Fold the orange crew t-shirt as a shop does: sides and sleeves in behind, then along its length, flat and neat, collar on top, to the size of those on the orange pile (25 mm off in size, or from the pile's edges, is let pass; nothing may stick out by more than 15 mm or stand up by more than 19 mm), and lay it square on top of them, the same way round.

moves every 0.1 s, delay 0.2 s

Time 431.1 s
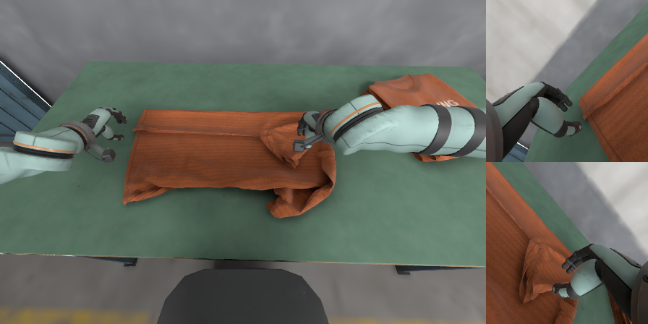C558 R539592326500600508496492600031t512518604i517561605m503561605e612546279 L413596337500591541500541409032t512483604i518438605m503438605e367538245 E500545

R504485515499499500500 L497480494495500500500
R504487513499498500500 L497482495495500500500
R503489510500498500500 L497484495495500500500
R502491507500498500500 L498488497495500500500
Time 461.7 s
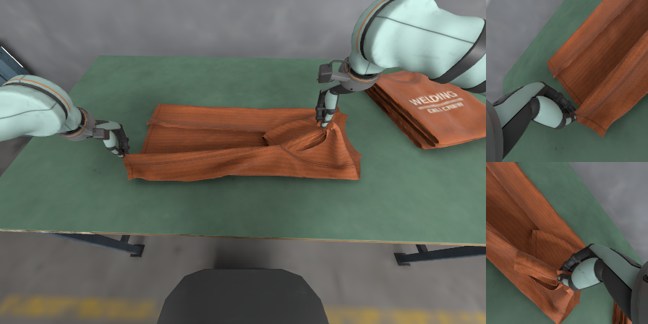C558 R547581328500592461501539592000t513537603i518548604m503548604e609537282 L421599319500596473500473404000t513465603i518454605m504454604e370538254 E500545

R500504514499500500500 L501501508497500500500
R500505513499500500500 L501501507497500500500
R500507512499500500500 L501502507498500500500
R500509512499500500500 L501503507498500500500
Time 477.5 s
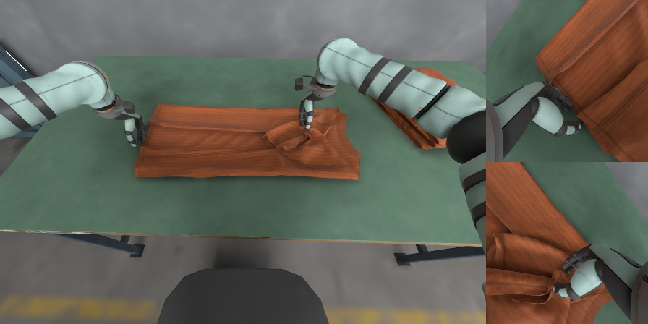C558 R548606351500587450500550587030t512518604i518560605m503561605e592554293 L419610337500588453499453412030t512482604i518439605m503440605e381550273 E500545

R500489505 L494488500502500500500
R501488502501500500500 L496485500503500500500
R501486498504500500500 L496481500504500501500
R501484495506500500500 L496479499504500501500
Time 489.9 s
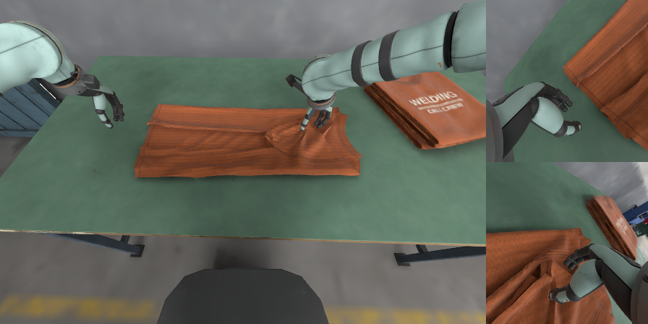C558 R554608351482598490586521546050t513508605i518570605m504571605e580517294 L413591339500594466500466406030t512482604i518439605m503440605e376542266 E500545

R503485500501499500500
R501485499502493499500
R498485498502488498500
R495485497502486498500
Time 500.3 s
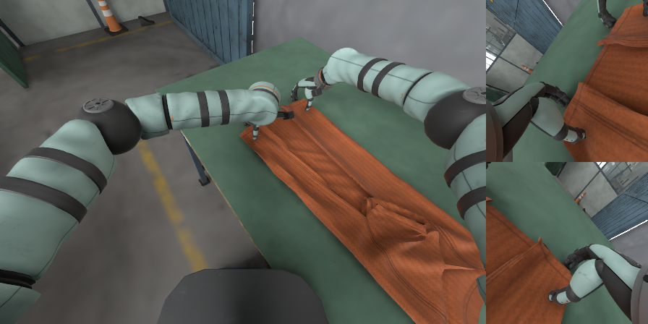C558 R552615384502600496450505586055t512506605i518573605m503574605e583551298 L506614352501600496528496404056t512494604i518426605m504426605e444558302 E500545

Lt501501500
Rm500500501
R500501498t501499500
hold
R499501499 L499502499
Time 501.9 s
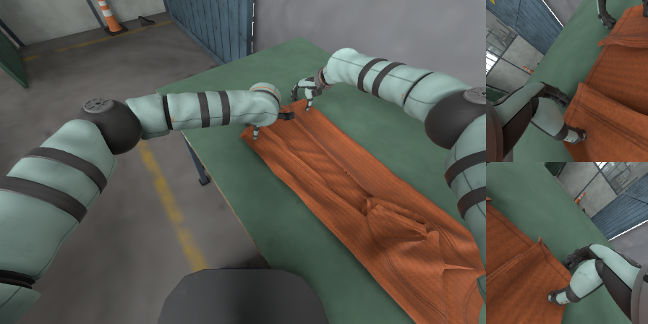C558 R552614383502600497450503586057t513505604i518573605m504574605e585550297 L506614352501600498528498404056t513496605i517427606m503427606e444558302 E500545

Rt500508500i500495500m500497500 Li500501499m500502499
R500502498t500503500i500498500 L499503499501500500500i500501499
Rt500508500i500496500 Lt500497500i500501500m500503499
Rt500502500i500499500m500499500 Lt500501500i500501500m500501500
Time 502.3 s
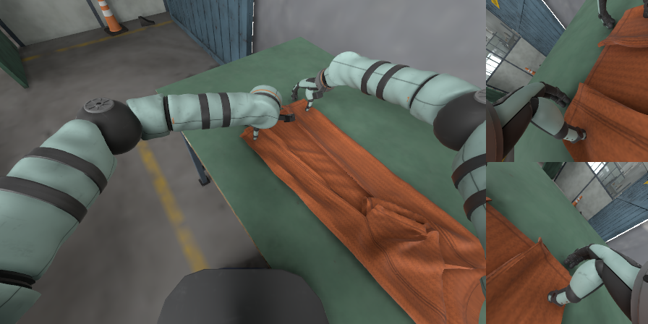C558 R552614383500600500450500586054t513505604i518571605m504574605e586550297 L506614352500600500528500404054t513495605i518427605m503428606e444558302 E500545

Rt500504500i500498500m500499500 Lt500499500i500501500
Rt501511500i500494500m500496500 Lt500492500i500506500m500502500
R499501499t501517499i500491499m500495499 Lt501483499i500511499m500505499
Rt501516499m500495499 Lt500497500i500501500m500501500
Rt501510499m500496499 Lt500495500i500502500m500502500
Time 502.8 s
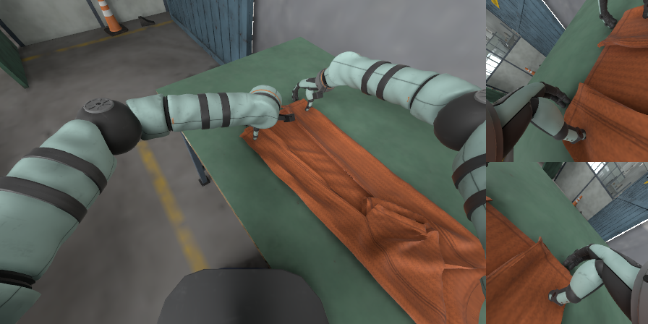C558 R552614383500600500450500587043t513511604i518565605m504569605e586550297 L506614352500600500528500404048t513493605i518433605m503431605e444558302 E500545

Ri500498500m500497500 Lt500496500i500502500m500503500
Rt500499500i500501500m500499500 Lt500496500i500503500m500502500
Rt500495501i500505501m500501501 Lt500498500i500499500m500500501
Rt500492501i500507501m500503501 Lt500499500i500496500m500498500
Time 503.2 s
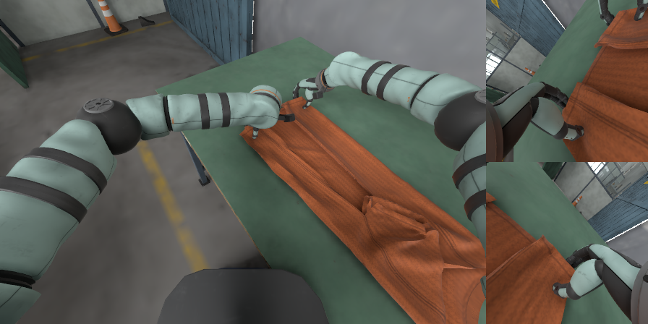C558 R552614383500600500450500586032t513519603i518561605m504565605e586550297 L506614352500600500528500404043t513490605i518436605m504434605e444558302 E500545

Rt500492501 Lt500499500
Rt500491501 Lt500499500
Rt500492501
Rt500492501
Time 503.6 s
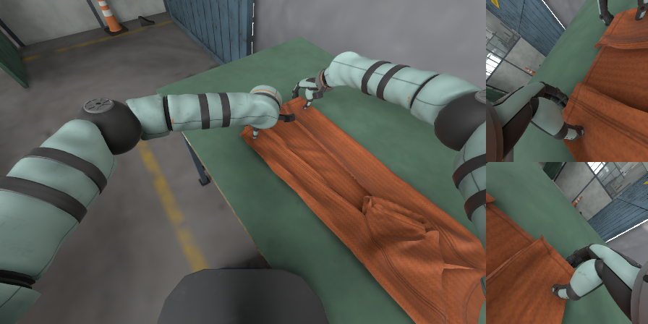C558 R552614383500600501450499586040t513515604i518567606m504568606e586550297 L506614352500600500528500404045t513490604i518433605m503432605e444558302 E500545

R500501499t500496501i500499500m500498500 Lt500498500i500501500
Rt500497500m500499500 Lt500490500i500506500m500503500
Rt500507499i500496499m500498499 Lt501482498i500511499m500506499
Rt501516498i500491499m500496499 Lt501478496i500513498m500507499
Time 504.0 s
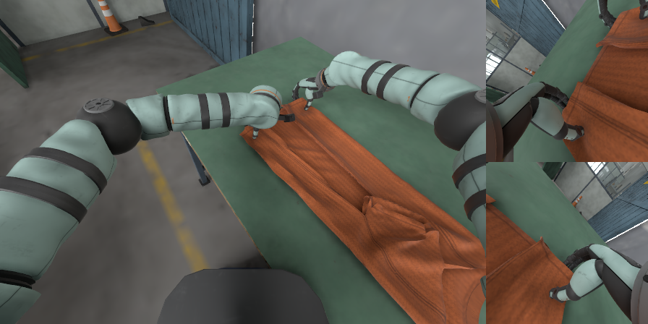C558 R552614384500600500450499587045t513510605i518567606m504567606e586550297 L506614352500600500528500404044t513490604i518434605m503432605e444558302 E500545

Rt501522496i500488498m500494499 Lm500507499
Rm500494499 Lt500492499i500505500
Rt501509498m500495499 Lt500500501i500501501m500503500
R499501498t500501500i500498500m500496500 Lt499503502i500499501
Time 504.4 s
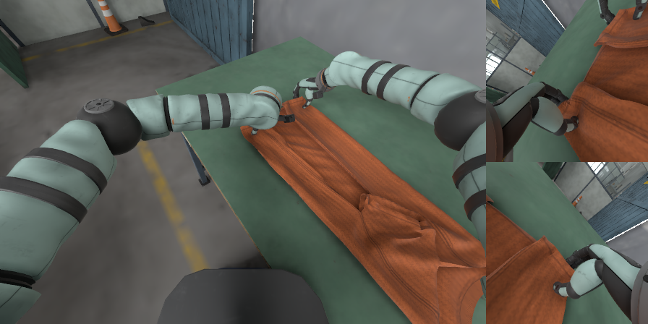C558 R552614383500600500450500586021t513526602i518557604m504562604e586550297 L506614351500600500528500404016t514472601i518445604m504440604e443558301 E500545

Rt500497502i500500501m500498501 L498503499t499504502m500501501
Rt500496502i500501501 Lm500501501
Lt499505502
R499502499i500499500m500498500 L499503499m500501500
R499503499t500496501i500499500
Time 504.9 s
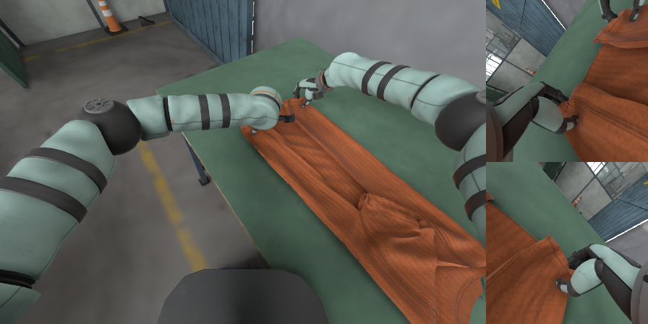C558 R552614383500600501450499586018t513527603i518557605m504559605e586550297 L506614352500600501528501404016t514472603i518444605m504442605e444558302 E500545

Lm500501500
L499503499t499505501
Rt500494501i500503500m500502500 Lt499508501i500497500m500498500
R500502498t500490501i500506500m500505500 Lt499511501i500494501m500495500
Rt500488501i500507500m500507500 Lt499513502i500492501m500493500
Rt500488501 Lt499513502
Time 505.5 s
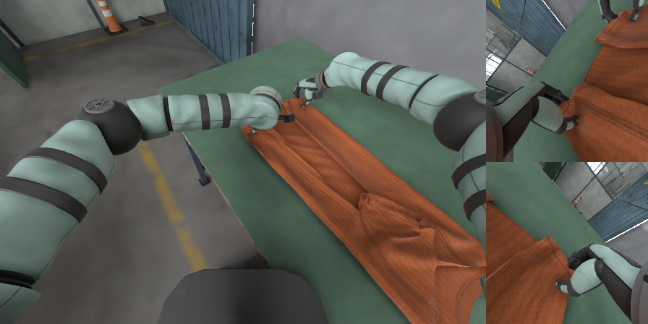C558 R552614384500600501450499586019t513526603i518558605m504558605e586550297 L506614352500600501528501404018t514473603i518443605m504442605e444558302 E500545

Rt500488501 Lt499513502
Rt500489501 L499503498t499514501
Rt501489501 Lt499513501
Rt501490501 L499503499t499512501
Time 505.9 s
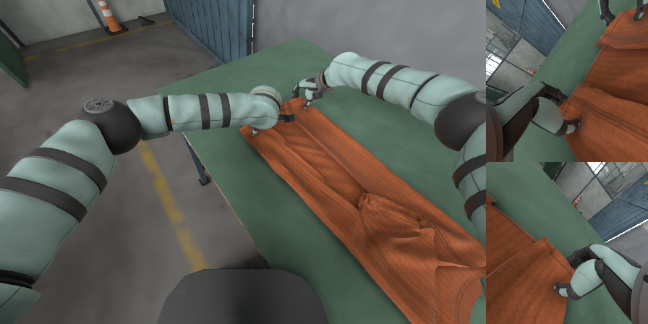C558 R552614383500600501450499586033t512518603i518563605m504564605e586550297 L506614352500600500528501404032t513480604i518436606m504436605e444558302 E500545

Rt501492501
Rt501498501 Lt500502500i500501500
R500502498t501509500i500495500m500497500 Lt501490499i500506499m500503500
Rt500503500i500499500m500498500 L500502498t502481497i500511498m500505499
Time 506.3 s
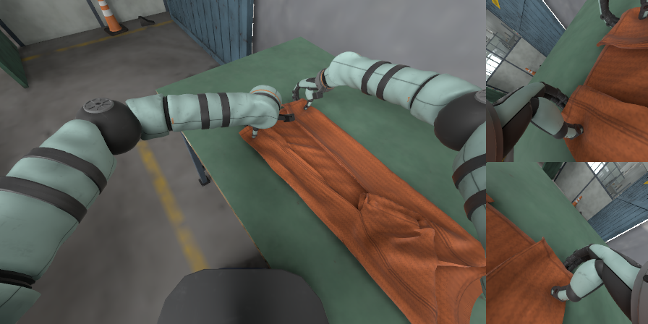C558 R552614383500600500450500587040t513512604i518564605m504564605e586550297 L506614352500600500528500404040t512488605i518436606m504436605e444558302 E500545

R500502499t500506500i500497500 L499502499t502477495i500513497m500507498
Rt501514498i500493499m500495499 Lt502480495i500511497m500506498
Rt502521495i499488497m500493498 L499502500t501489497m500505499
R499501499t502520495i499488497m500493498 Lt500499500i500502500m500503500
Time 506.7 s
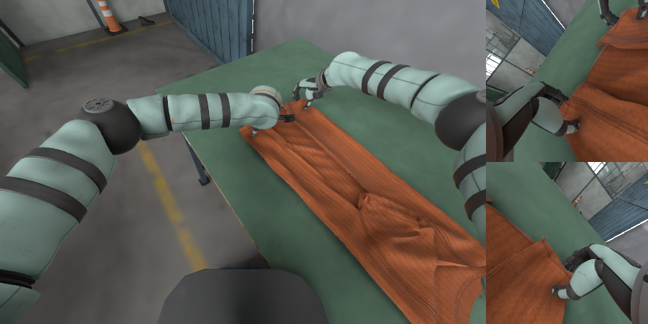C558 R552614383500600500450500587031t513517604i518560605m504562605e586550297 L506614352500600500528500404012t514469601i518448603m504442603e443558302 E500545

Rt501512497m500494499 L499501499t499503502i500500501m500501501
Rt500502500i500498500m500497500 Lt499505502i500499501
R499500498t499496502i500500501m500499501 Lt499506502i500499501
Rt499495502i500501501 L499502499m500500501
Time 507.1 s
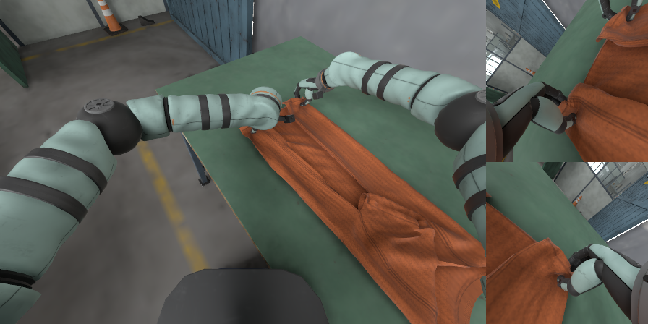C558 R552614383500600500450499586008t514533601i517551603m504555603e586550296 L506614351500600501528501404009t514468601i518448604m504444604e443558301 E500545

Rt499494502i500501501m500500501 Lt499506503
R500501498t499494502 Li500500501
Lt499506502
R500502499t499494502i501501501
Rt499493502i501502501m500501500 Lt499508502i500499500m500499500
Rt499491502i500504501m500503501 Lt499509502i500496500m500498500
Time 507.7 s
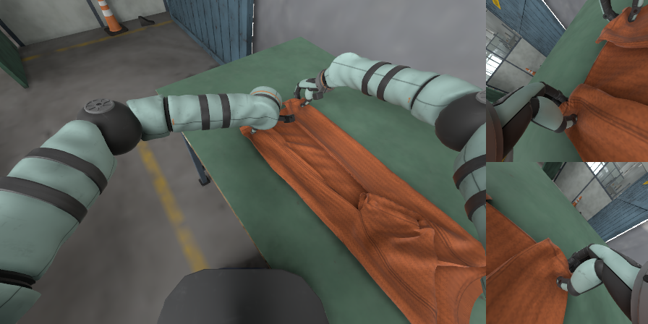C558 R552614383500600501450499586011t513530602i517553605m504554605e586550297 L506614352500600501528501404012t514469602i518446605m504444605e444558302 E500545

R500501498t499490502i500505500m500504500 Lt499510502i500495500m500497500
Rt499489502 Lt499511502
Rt499489502m500502500 L499502498t499512502
Rt500492502i500499500m500499500 Li500501500m500501500
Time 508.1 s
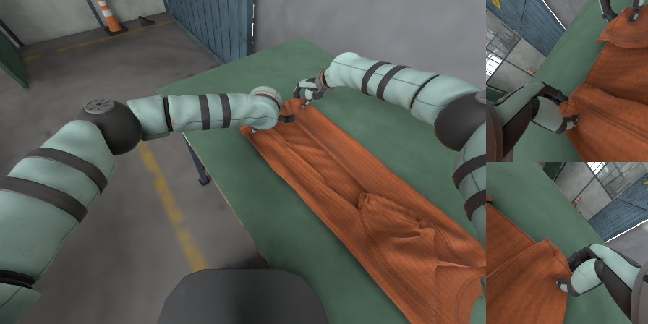C558 R552614383500600501450499587019t513526603i518558605m504558605e587550297 L506614352500600501528501404018t513472603i518442605m504442605e444558302 E500545

Rt500498501i500499500m499500500 Lt499510502m500500501
Rt501507499i500495499m500498499 Lt500499501i500504499m500501500
R500501499t501514497i500491498m500496499 Lt501491499i500507498m500503499
Rt502517495i500489497m500494499 Lt501485496i499511497m500505498
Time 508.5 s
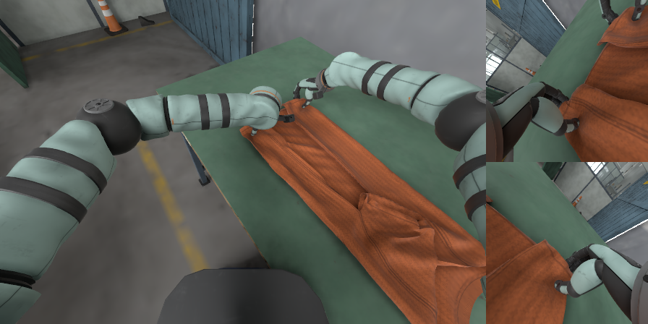C558 R552614383500600501450499587018t513526603i518556605m503557604e587550297 L506614352500600500528501404020t513476604i518444605m504442605e443558302 E500545

Rt502515495i499491498m500494499 Lt502483495i499511497m500506498
R499501499t501510497 Lm500505499
Rt500504499i500496499 Lt501491497
Rt500501500i500498499m500499500 Lt501495499i500505499
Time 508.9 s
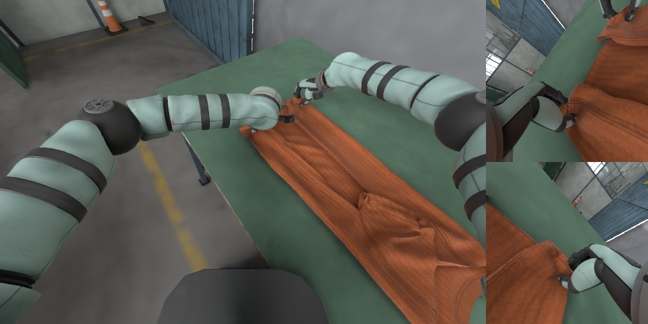C558 R552614383500600501450499586004t513535601i517551604m503552604e586550296 L506614351500600500528501404005t513466602i517449604m504448604e443558301 E500545

R499501499t500498501i500499500 Lt500498500i500503500m500500501
Rt500497502i500500501m500500501 Lt500501501i500502500
Rt500496502i500500501 Lt500502501i500501500
hold
Rt500494502 L499503499t499503501i500501500
Rt500493502m500498500 Lt499505502i500499501m500499501
Rt500492502i500499500 Lt500499500i500503499m500501499
Rt500491502 L499502499t501492497i500508497m500504498
Rt499490502i500499500 Lt501489496i500510496m500506498
Rt500495502i500497500m500498500 Lt501487495i500511496
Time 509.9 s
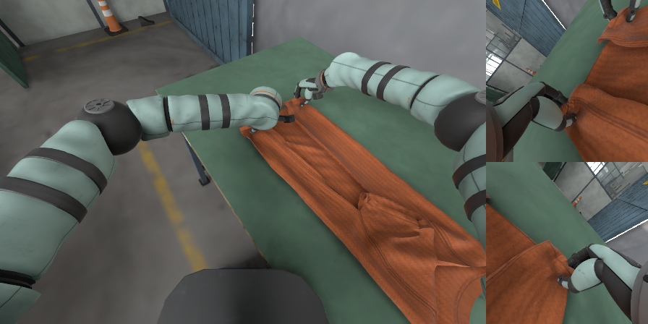C558 R552614383500600501450499587007t513532603i517552605m503552605e586550297 L506614352500600501528501404006t514467602i518449605m503448604e444558302 E500545

Rt500502500i500497499m500498499 Lt501487495m500505499
Rt501510497i500492497m500496498
Rt502517493i499488495m501493497 L499503500t501487494i499511496
R500501499 Lt501486494
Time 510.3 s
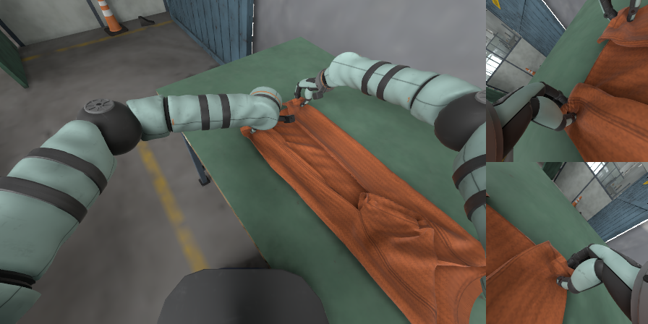C558 R552614383500600501450499587005t513532603i518549605m503550605e586550297 L506614352500600501528501404003t514466602i518449604m503450604e444558302 E500545

hold
R499501500i500490496m500495498 L499502500
R499502499
Ri500489496 Lm500505498
R499501499
hold
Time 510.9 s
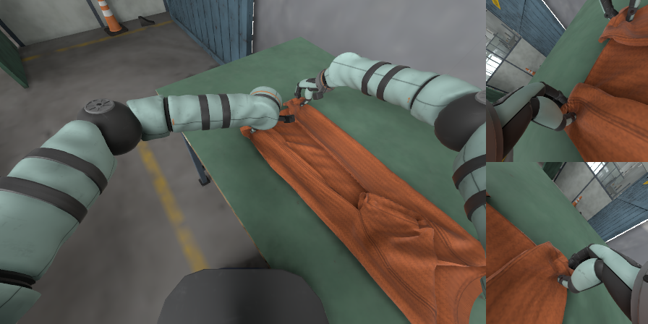C558 R552614383500600501450499587002t513534603i517549605m504549604e586550297 L506614352500600501528501404003t514465602i518449605m503450604e444558302 E500545

Rt502515494m500494498
R499502499
hold
hold
R499501499 L499503499
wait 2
R500500498 L499501499
R500497498 L499498498501499500500
R501493496501499501500 L500494497i499512496
R502488494 L502489495501500501500
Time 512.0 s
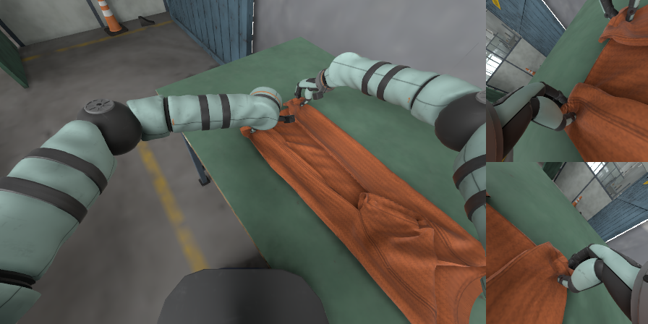C558 R552614383500600501450499587002t513534603i517549605m503548605e587550296 L506614351500600501528501404003t514465602i518449605m503450604e443558302 E500545

R503484493501500500500 L503485493m501505498
R503482492i500488495 L503482492
R503481492501500500500 L502481492501500500500
R504480493 L502481493
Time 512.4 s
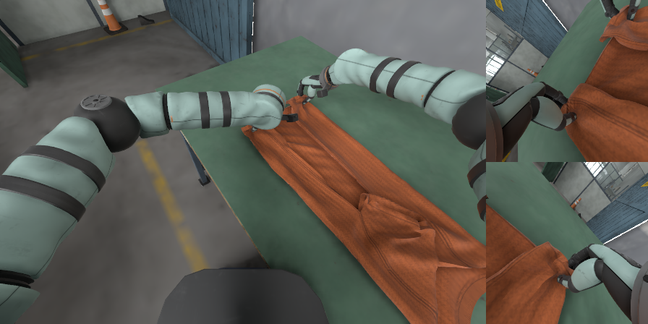C558 R553609381499600502449498586002t513534603i517549605m503548605e592545294 L507610349499600502529502404003t514465602i518450605m503450604e443555301 E500545

R504480493 L503480493
R503480492500500501500 L503480493
R503481492 L503481493501500500500
R504483493501500500500 L503482493
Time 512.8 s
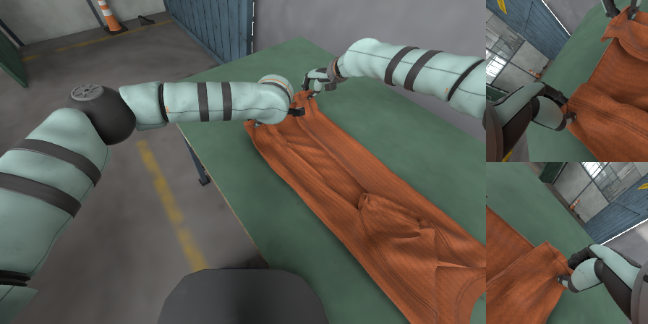C558 R555601378498600503449497586002t513534603i518549605m503548605e596540291 L509602346499600503529503404003t514465602i518450605m504450604e444550302 E500545

R502484494 L502485494
R501486495 L501487495501500501500
R501490496500500501500 L500490496
R501494497 L500493497
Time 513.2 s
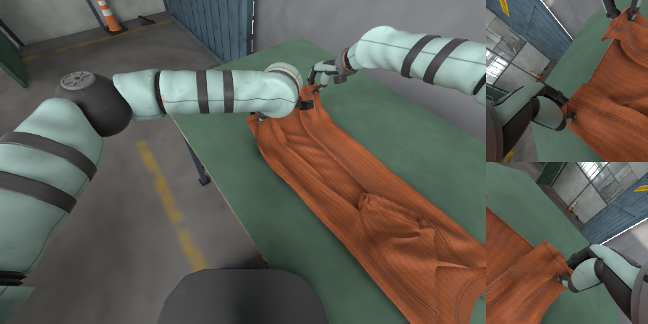C558 R557594376498600504449495586002t513534603i518549605m503548605e600536289 L510594344498600505529505404003t514465602i518450605m504450604e444546302 E500545

R500496497 L500496498
Re497499502
hold
hold
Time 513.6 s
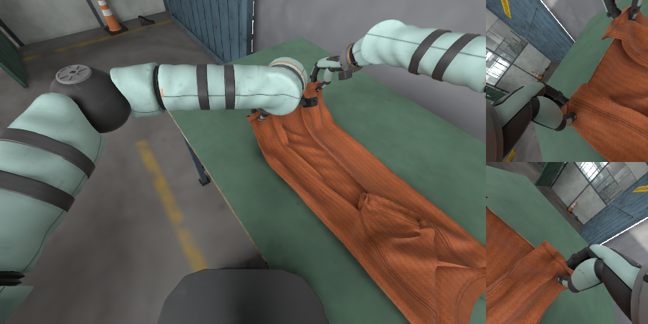C558 R557593375497600504449495586002t513534603i518549605m503548605e600535288 L511593344498600505528505404003t514465602i518450605m504450604e445545302 E500545

R499499499
hold
R499497498501500500500 L499498498501500500500
R500495497502499500500 L500496497
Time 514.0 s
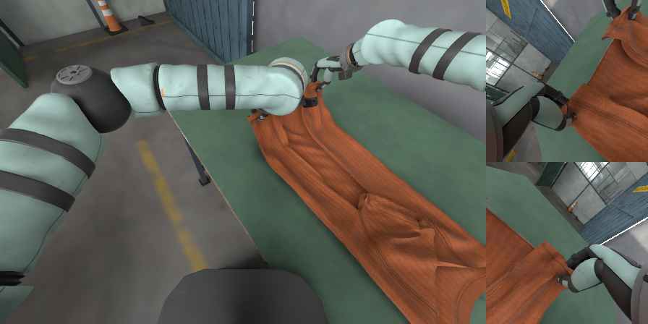C558 R557593375497600504449495586002t513534603i518549605m503548605e600535288 L511593344498600505528505404003t514465602i518450605m504450604e445545302 E500545

R501493495502500501500 L501493495502500500500
R502490492502500501500 L503490493
R504487491502500501500 L504486491502500500500
R505484489502500501500 L505483489
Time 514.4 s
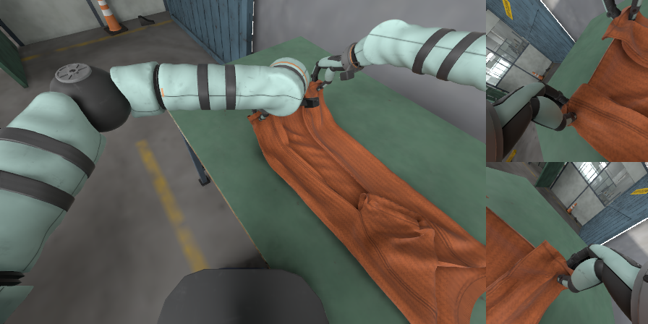C558 R558591374496600506449493586002t513534603i518549605m503548605e603534286 L511591342498600507528507404003t514465602i518450605m504450604e445543302 E500545

R506481488502500501500 L506482488501500500500
R507480487 L506480487501500501500
R507479486501500501500 L507479486502500501500
R507478485502500501500 L508478485
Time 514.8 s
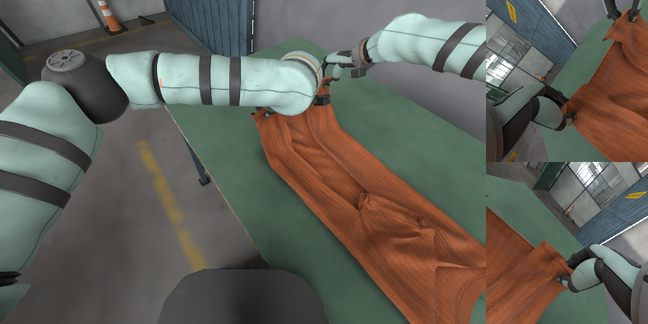C558 R561584370495599510449489586002t513534603i518549605m503548605e608530281 L514585338497600509528509405003t514465602i518450605m504450604e448537302 E500545

R507477485502500501500 L508477485501500500500
R507476485502499501500 L507477485501500500500
R507477486e508490487 L507477485502500500500e505493498
R507479486501500501500 L507478486e510484495
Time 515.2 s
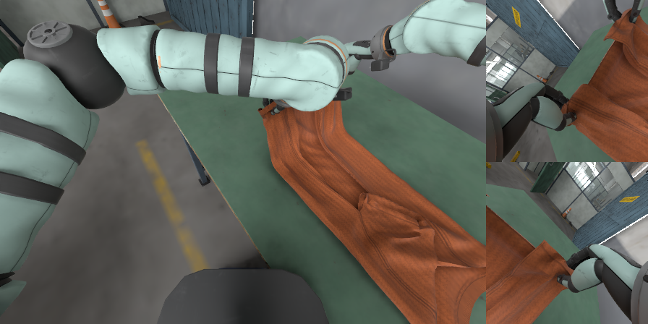C558 R565574364493599513449485585002t513534603i518549605m503548605e614526273 L518574332497599512528512405003t514465602i518450605m504450605e451529300 E500545

R506480487502500501500 L507480488501500501500e509478493
R506480488502500501500 L506480488502500501500e510484494
R506484489501500501500 L505483489
R504486491501500501500 L504485491501500500500
